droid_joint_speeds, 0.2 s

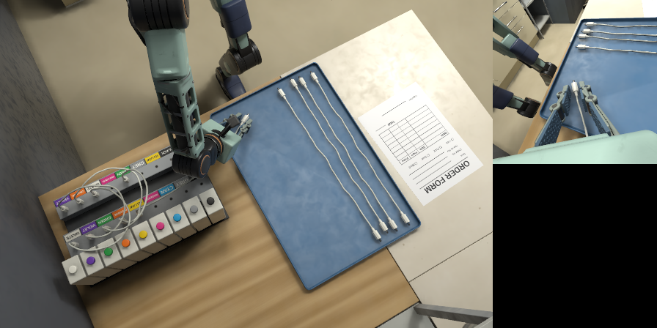R joints 24 73 3 78 24 69 20, 441 -39 29, -36 61 -70, 86 51 0, 21. Torso joints 391. Base. Camera 827 -225 1160, -23 12 -96, 45 89 0

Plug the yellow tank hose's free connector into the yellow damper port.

[0.00, 0.04, 0.00, -0.03, 0.00, -0.01, 0.00, 0.85, 0.000, 0.000, 0.000, 0.00]
